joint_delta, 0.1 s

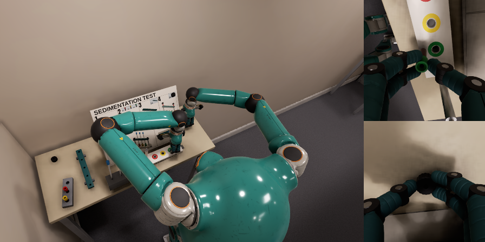R joints 86 33 -79 76 86 -80 -123, 513 -63 869, 0 0 -100, -100 -5 0, 17, tips 0 -17 145, 12 16 146, -12 17 146. L joints 98 52 -87 122 -87 75 82, 343 88 938, -1 0 -100, 99 -12 -1, 5, tips 0 11 145, 12 -11 146, -12 -11 146. Torso joints 485. Base. Camera -137 381 1888, 52 -33 -79, -37 -92 14

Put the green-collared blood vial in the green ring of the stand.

R500500500500500500500485t500509497i500493497m500493497 L500495501482508504486495t500493497i500506498m500507497 B500500500
